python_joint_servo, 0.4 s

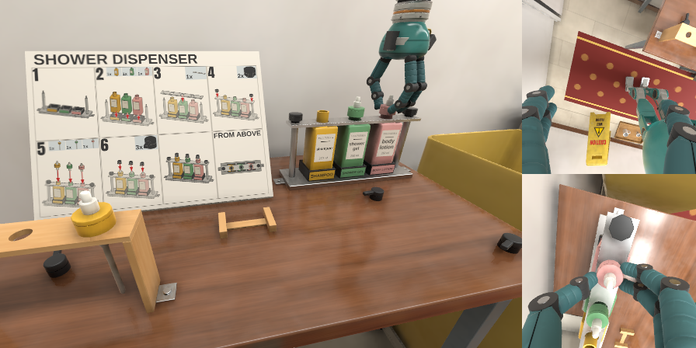R joints 80 75 -70 58 -83 87 0, 531 -519 165, 1 0 -100, -100 -1 -1, 24, tips 0 -21 145, 12 22 146, -12 19 146. L joints 65 93 -21 111 -69 115 -47, 344 380 352, 0 0 -100, 0 -100 0, 126, tips 0 75 145, 12 -74 147, -12 -74 147. Torso joints 480. Base. Head -27 27. Camera 190 -42 264, 79 -40 -45, -45 -89 0
right.servo_j([1.388, 1.312, -1.226, 1.016, -1.452, 1.512, 0.000])
right.gripper.move(0.024)
right.move_thumb(0.000, -0.021, 0.145)
right.move_index(0.012, 0.022, 0.146)
right.move_middle(-0.012, 0.019, 0.146)
left.servo_j([1.131, 1.626, -0.368, 1.939, -1.196, 2.016, -0.821])
left.gripper.move(0.126)
left.move_thumb(0.000, 0.075, 0.145)
left.move_index(0.012, -0.074, 0.147)
left.move_middle(-0.012, -0.074, 0.147)
torso.move(0.480)
base.move(0.000, 0.000, 0.000)
head.move(-0.471, 0.472)

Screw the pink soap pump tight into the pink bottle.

right.servo_j([1.393, 1.313, -1.237, 1.014, -1.449, 1.513, 0.936])
right.gripper.move(0.010)
right.move_thumb(0.000, -0.007, 0.140)
right.move_index(0.012, 0.013, 0.144)
right.move_middle(-0.012, 0.010, 0.143)
left.servo_j([1.129, 1.628, -0.367, 1.941, -1.195, 2.014, -0.821])
